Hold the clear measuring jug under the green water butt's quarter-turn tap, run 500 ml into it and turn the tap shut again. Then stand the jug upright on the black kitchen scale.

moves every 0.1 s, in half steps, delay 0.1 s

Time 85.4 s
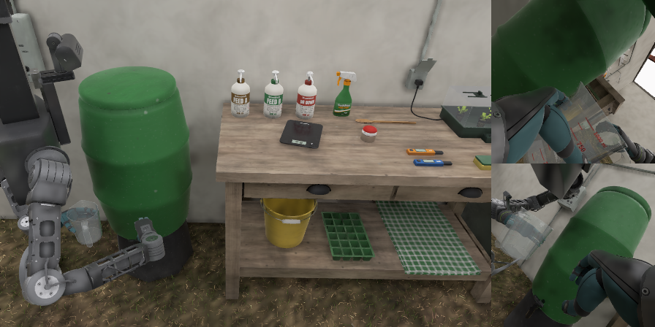C535 R403776511478585548464447577040t515519624i521574625m504574625r488575622e361728413 L341773526592502460460500408096t515515621i520392622m504394624r487396622e238736585

R500540500e500540500 L500540500e500540500
R501540498e500542500 L502540501e500542500
R502542501e500544500 L502542501e500544500
R500542500e500544500 L500542500e500544500
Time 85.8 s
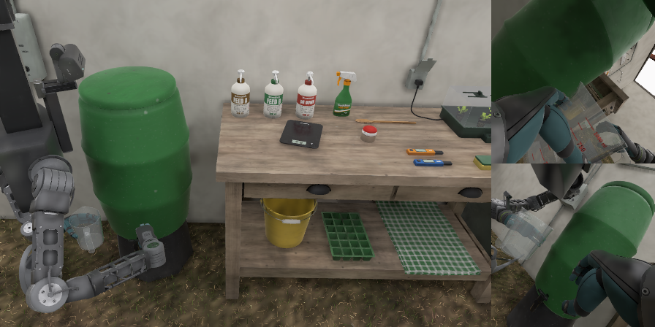C535 R403785511478585548464447577040t515519624i521574625m504574625r488575622e361737413 L341782526592502460460500408096t515515621i520392622m504394624r487396622e238745585

R500544500e500542500 L500542500t499492501i500506502m500503501e500542500
R500542500e500540500 L500540500e500540500
R500540500e500540500 L500540500e500540500
R500540500e500540500 L500540500e500540500
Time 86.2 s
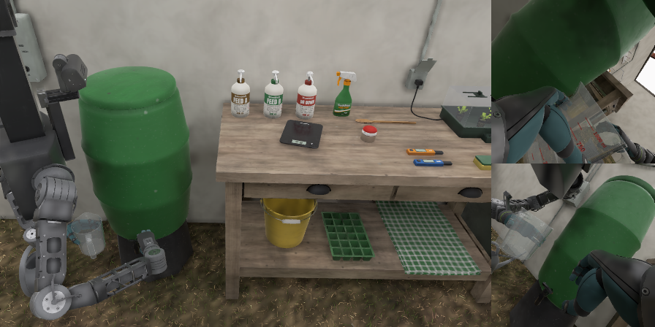C535 R403794511478585548464447577040t515519624i521574625m504574625r488575622e361746413 L341791526592502460460500408096t515514621i520392622m504394624r487395622e238754585

R500538500e500540500 L500538500e500540500
R500540500e500540500 L500540500e500540500
R500540500e501540498 L500540500e498540499
R500534500e501540498 L500534500e497540501
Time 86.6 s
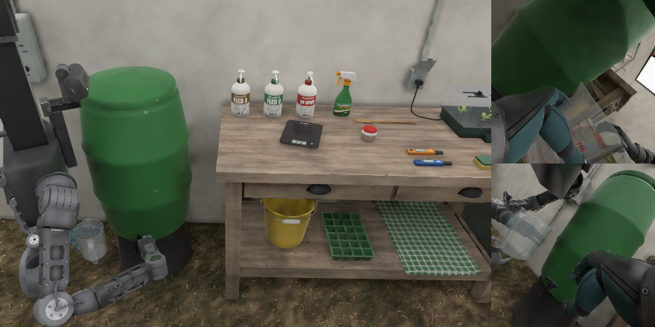C535 R403802511478585548464447577040t515519624i521574625m504574625r488575622e361754413 L341799526592502460460500408096t515514621i520392622m504394625r487395622e238762585

R500524500e501532496 L500522500e495532502
R500514500e501518498 L500512500e497518501
hold
hold
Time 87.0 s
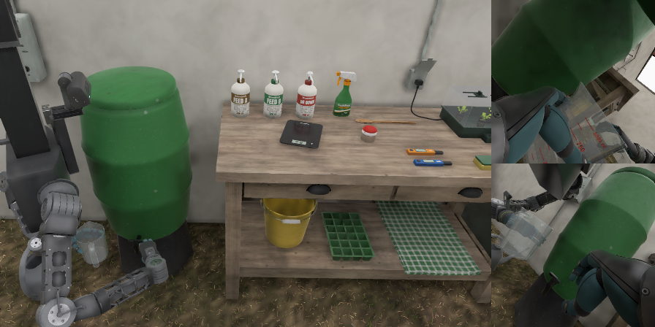C535 R403806511478585548464447577040t515519624i521574625m504574625r488575622e361760413 L341803526592502460460500408096t515514621i520392622m504394625r487395622e237769585

R496502505500502500500 L499510502
R490504511498504499500 L501524504499498502500
R478508526496508499500 L503548510
R469510538492514499500 L503570514499496504500
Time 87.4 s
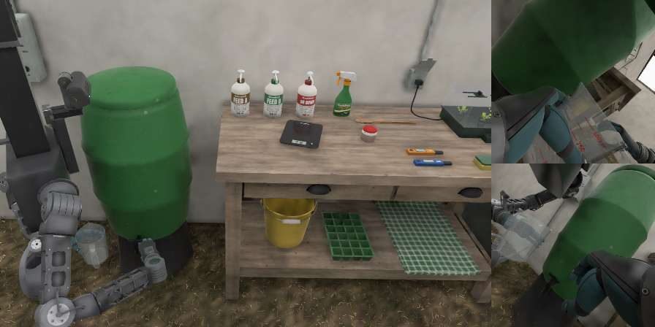C535 R402807513479585548465448578040t515519624i521574625m504574625r488575622e361761413 L341807527592503461461499408096t515514621i520392622m504394625r487395622e238769585

R461512550492518499500 L504590518499494504500
R455512554492520499500 L505598521498494506500
R452514555491520497500 L508602520500494506500
R454512556491520497500 L505604521500494506500
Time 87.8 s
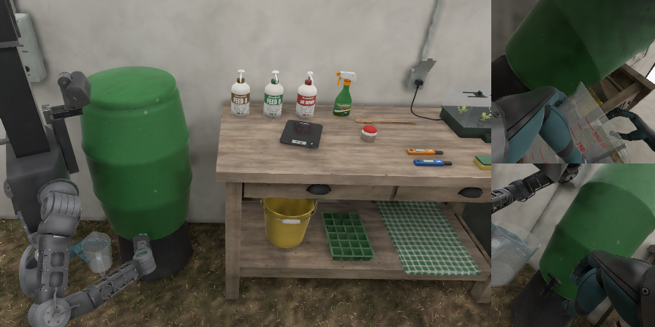C535 R393809523485588544476453585040t515519624i521574625m504574625r488575622e356762413 L342825531593505464464497407096t515514621i520392622m504394625r487395622e244774582

R455514554491520497500 L505604521500494506500
R454514556492520499500 L505604521498494506500
R454512556492520499500 L505604521498494506500
R456512556491520497500 L505602521500494506500
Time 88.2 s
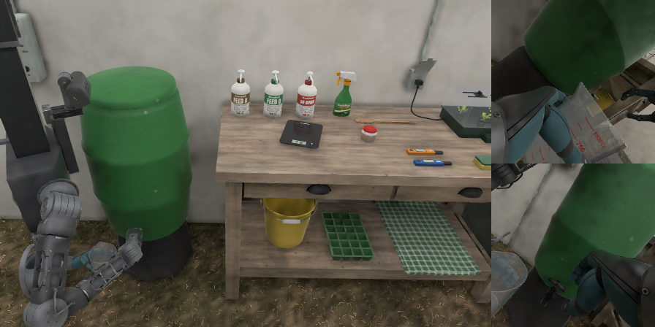C535 R384813534493591540488460591040t515519624i521574625m504574625r488575622e351764416 L343848535595507469469495405096t515514621i520392622m504394625r487395622e254780577

R460512551491518497500 L506594519500494506500
R465510545492516497500 L505582517500496506500
R476508530494510498500 L502558511499496504500
R488504517498506499500 L502536505499498504500
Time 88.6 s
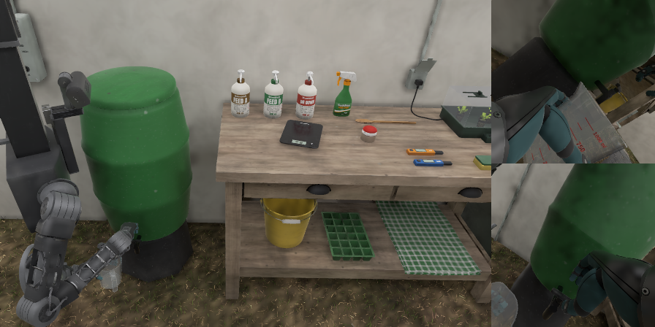C535 R376815544499594535499465594040t515519624i521574625m504574625r488575622e340772425 L344866540595510472473494404096t515514621i520392622m504394625r487395622e271786569

R495502507 L502516501
hold
Lt501492501i501507502r500503501
hold
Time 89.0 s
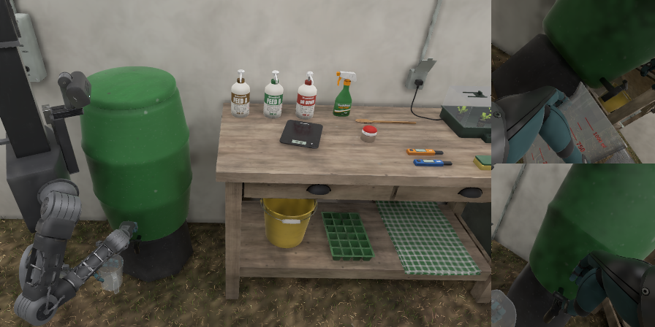C535 R375815546500594535500465594040t515519624i521574625m504574625r488575622e336773428 L344869540596511473473493404096t515514621i520392622m504394625r487395622e277787566

hold
R502502501 L506500502
R501506503 L515500505
R500514506 L529498513
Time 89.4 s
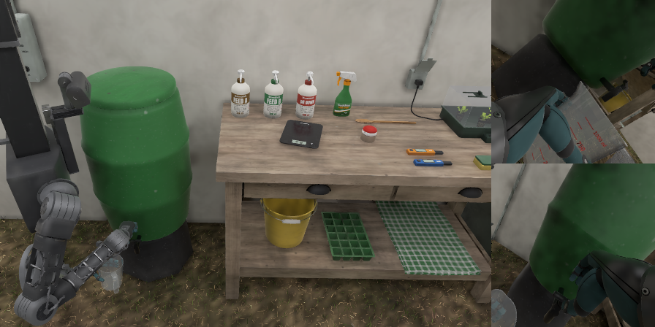C535 R375816546500594535500465594040t515519624i521574625m504574625r488575622e336773428 L345869540596511473473493404096t516514621i521393622m504394625r487395622e276787566

R500520511e493510514 L540498519
R502524513e494512517 L551498523
R501526515e499512515 L556498521
R500526513498500499500e504510512 L560498516
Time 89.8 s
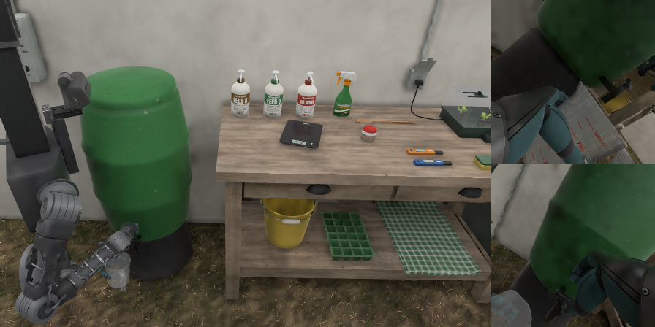C535 R375820548500594535500465594040t515519624i521574625m504574625r488575622e335775430 L353869544596511473473493404096t516514621i521393622m504394625r487395622e277788569

R501524509e504508512 L562500512
R501524509e503508510 L560500511
R501522509e503506510 L555498512501500498500e539508510
R501520509e504506508 L549492511502500494500e545508512
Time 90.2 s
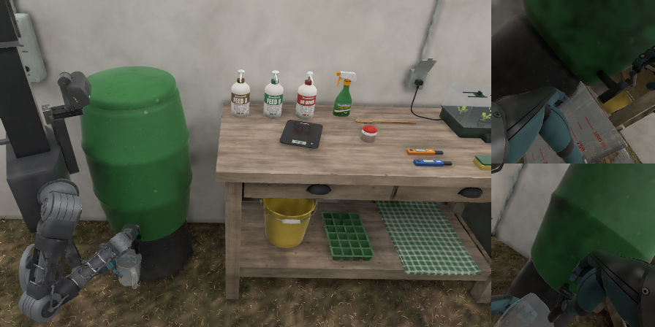C535 R375825550500594534500466594040t515519624i521574625m504574625r488575622e336777433 L366869547596511473473493404096t516514621i521393622m504394625r487395622e283789570

R499518508e502504507 L547488511503500491500e548504509
R500518506e502506507 L540486508502500490500e543504505
R501516504 L532486505502500490500e540502502
R499510502 L519490505503500492500t499493502e530500500
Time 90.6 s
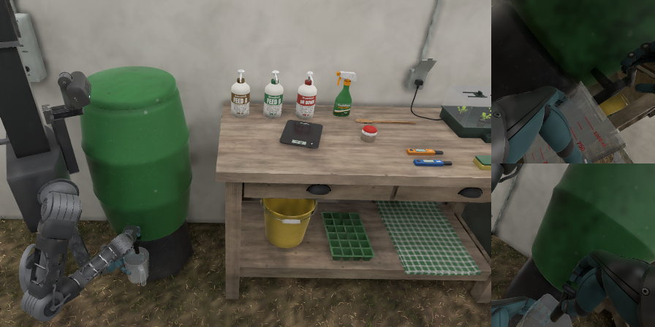C535 R375829552500594534500466594040t515519624i521574625m504574625r488575622e337778434 L375866549596505473473496404096t516514621i521393622m504394625r487395622e292790572

R499506502 L512492502502500494500e520500499
L504496501e508502501
Le502502501
hold
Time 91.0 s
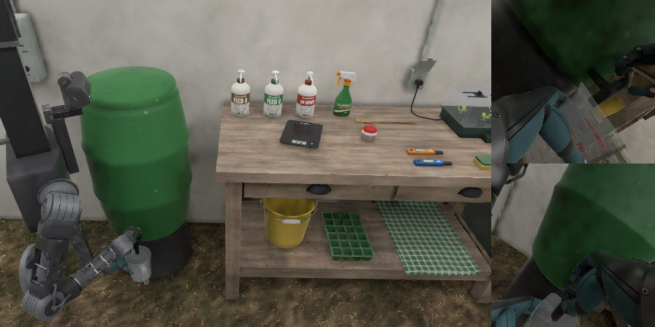C535 R375830552500594534500466594040t515519624i521574625m504574625r488575622e337778435 L377865549596502473473499404096t514515621i521393623m504394625r487396623e297790572

hold
R500500500t500505500i500495500m500495500r500495500 Lt501488502i499508502m500504500
Lt501476504i499514504m500507501r500505501
Rt500505500i500495500m500495500r500495500 Lt501473503i499517504m500509501r500506501
Rt500504500i500495500m500495500r500495500 Lt500471504i500519505m500511502
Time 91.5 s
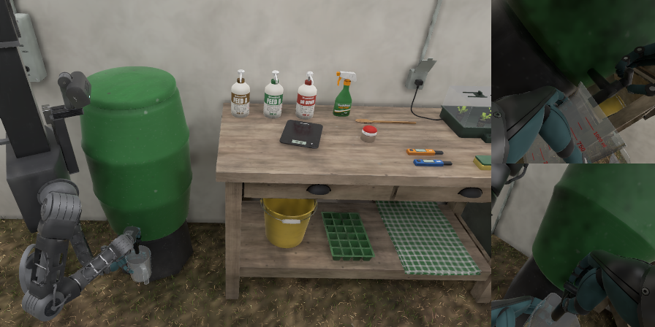C535 R375830552500594534500466594031t515523624i521570625m504570625r488571622e337778435 L377865549596502473473499404096t515514622i520393623m504394624r487396623e297790572

Rt500504500i500495500m500495500r500495500
Rt500504500i500495500m500495500r500495500
Rt500505500i500494500m500495500r500495500 Lm500509501r501505501
Rt500505500i500494500m500495500r500495500
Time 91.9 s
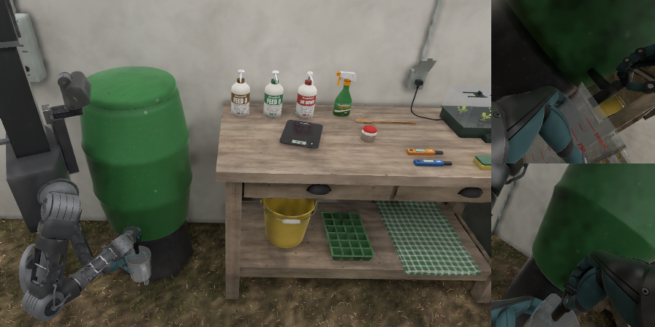C535 R375830552500594534500466594021t515528624i521564626m504564625r488565622e337778435 L377865549596503473473499404096t515515621i521394623m504395625r487397623e297790572

Rt500504500i500494500m500495500r500495500
Rt500505500i500494500m500499500r500495500
Rt499505500i500494500r500495500
Rt500501499i500498499m500498499r500494500
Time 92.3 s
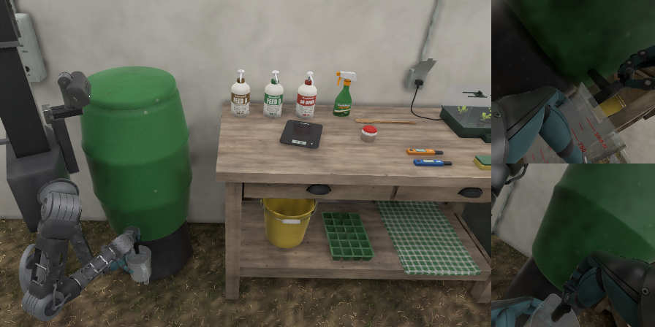C535 R375830552500594534500466594011t515533625i521558626m504561626r488559622e337778435 L377865550596503473473499404096t515514622i521394623m504395625r487396622e297790572

Rt501512496i500492497m500494498r500498499
Rt503524490i499485493m500491497r500495498
Rt504533485i499480491m501490496r501493497
Rr501494498
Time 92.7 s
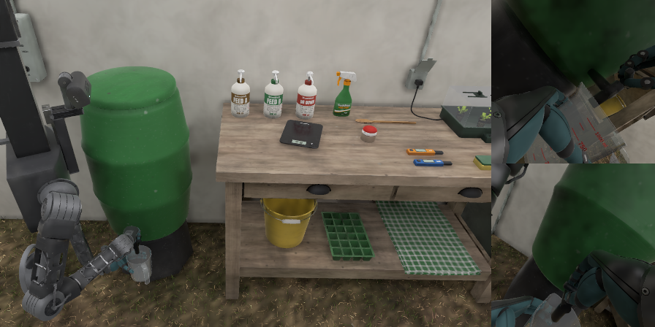C535 R375830552500594534500466594008t515535624i521556625m504559625r487558622e337778435 L377865550596503473473499404096t515514622i521393623m504394625r487395622e297790572

Rm501490496
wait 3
Lt499472503i500520505m501511502r501507502
L501500496
hold
hold
L499500497
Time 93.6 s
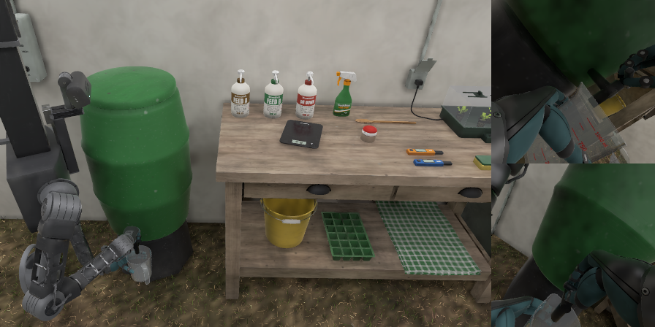C535 R375830552500594534500466594007t516535624i522555625m505558625r488557622e337778435 L378865550596503473473499404096t515513622i521392623m504393625r488395623e297790572

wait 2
R499498496499498502500
R499498496499492502500
R500498494500482500500
R501498492500472500500
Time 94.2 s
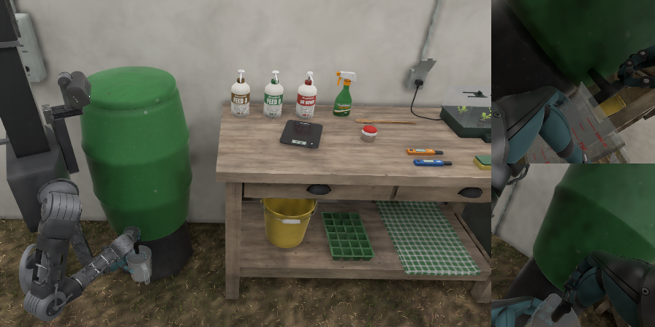C535 R375830553499594534497466594007t516535624i522555625m505558625r488557622e339779435 L377865550596503473473499404096t515513622i521392623m504393625r488395623e297790572

R501498492500466500500
R502498490499462502500 Lt498473503i499521505m500512501r500508502
R502498490499460502500e572504507
R503500491499458502500e563504514
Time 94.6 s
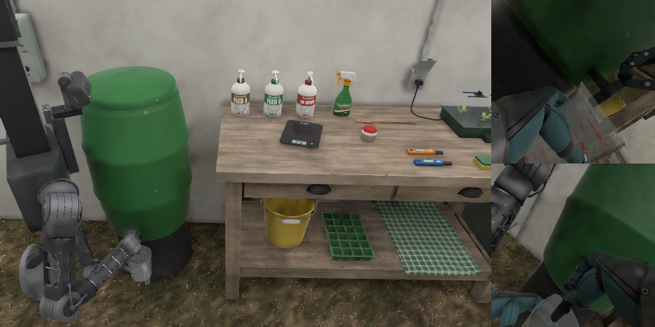C535 R375830552492594533476466591007t516535624i522556626m505558625r488556622e354779433 L377865550596503473473499404096t515513622i521392623m504394625r487395623e297790572

R503498491500458500500e559504519
R504498489500458500500
R504500489499460502500i497480491m500491496r500494498
R506500489497460501500
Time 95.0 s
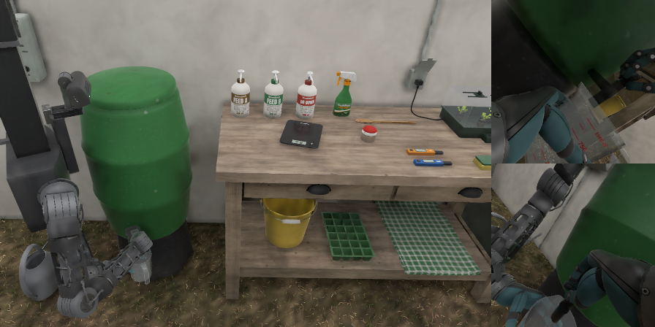C535 R376830551483594530451465580007t516535624i522556626m505558625r488556622e366780437 L377865550596503473473499404096t515513622i520392623m504394625r487395623e297790572

R506498489498458499500
R506500489498458499500
R508500490498460499500
R508500490498460499500 Lt497474503
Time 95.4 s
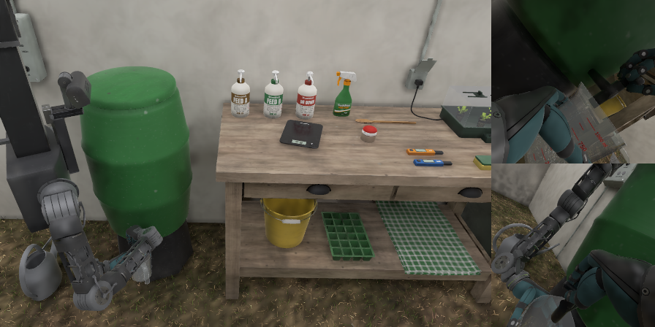C535 R376830550474594523428466560006t516535624i523556626m504558625r487556622e378781447 L377865550596503473473499404096t515513622i520392623m504394625r487395623e297790572

R508500490498458499500i497479490r501493497
R510500491497460501500
R510500491497462501500
R510498491498468499500
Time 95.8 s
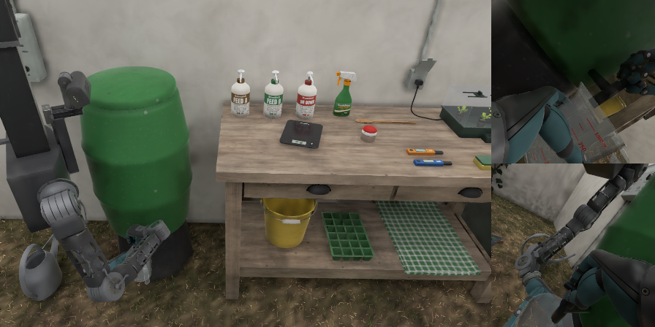C535 R377830550469594515415465540006t516536624i520557626m504558625r487555621e384782454 L377865550596503473473499404096t514513622i520392623m504394625r487395623e297790572

R509498493498476499500
R509498493498486499500
hold
hold
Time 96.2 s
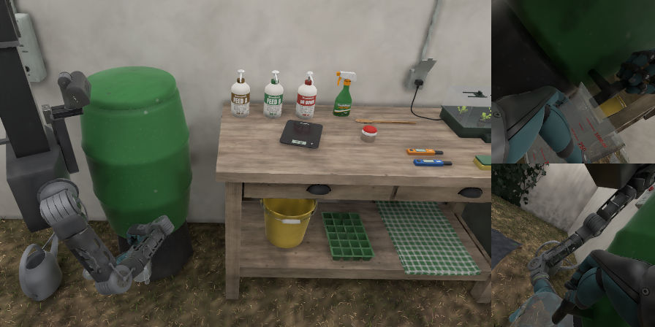C535 R377830550466594509410465525006t516536624i519557626m504557625r487554621e388781460 L377865550596503473473499404096t514513622i520392623m504394625r487395623e297790572

hold
hold
hold
hold
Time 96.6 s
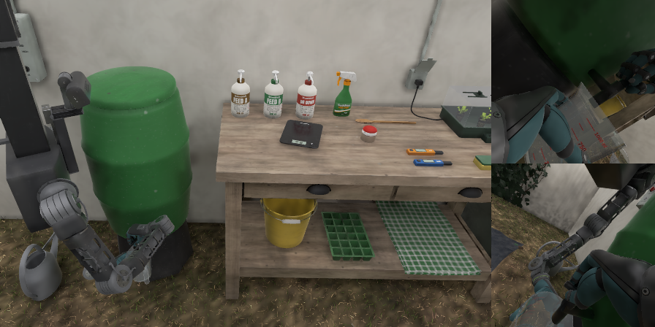C535 R377830550466594509409465524006t516536624i519557626m504557625r487554621e389781460 L377865550596503473473499404096t514513622i520392623m504394625r487395623e297790572

hold
hold
hold
hold
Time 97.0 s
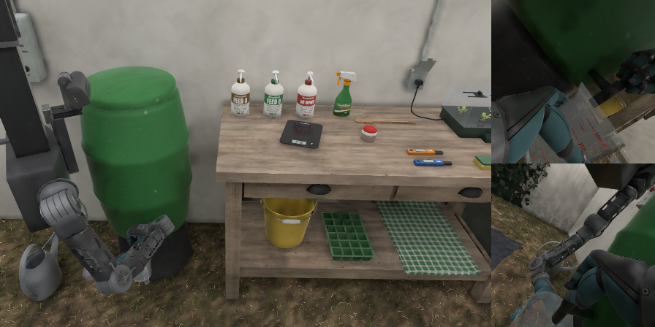C535 R377830550466594509409465524006t516536624i519557626m504557625r487554621e389781460 L377865550596503473473499404096t514513622i520392623m504394625r487395623e297790572

Lt499475503i500522505r501509502
hold
hold
hold
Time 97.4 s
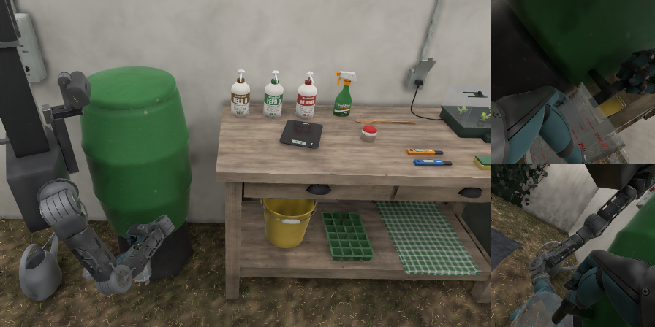C535 R377830550466594509409465524006t516536624i519557626m504557625r487554621e389781460 L377865550596503473473499404096t514513622i520392623m504394625r487395623e297790572

Rt502530486r501495498
hold
hold
hold
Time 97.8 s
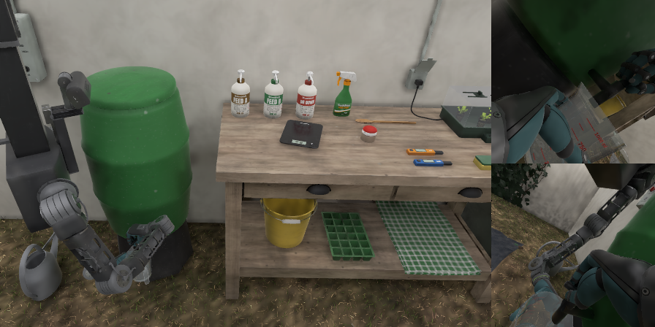C535 R377830550466594509409465524006t516536624i519557626m504557625r487554621e389781460 L377865550596503473473499404096t514513622i520392623m504394625r487395623e297790572

hold
hold
hold
hold
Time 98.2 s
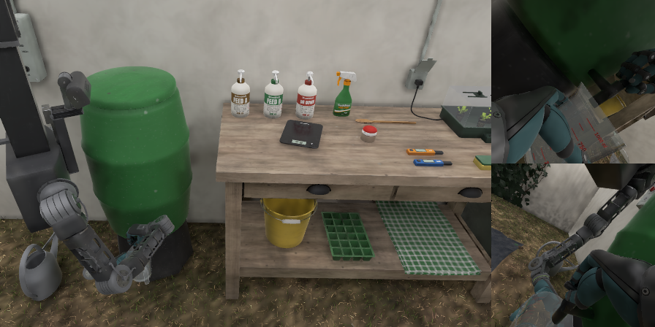C535 R377830550466594509409465524006t516536624i519557626m504557625r487555621e389781460 L377865550596503473473499404096t514513622i520392623m504394625r487395623e297790572

hold
hold
hold
hold
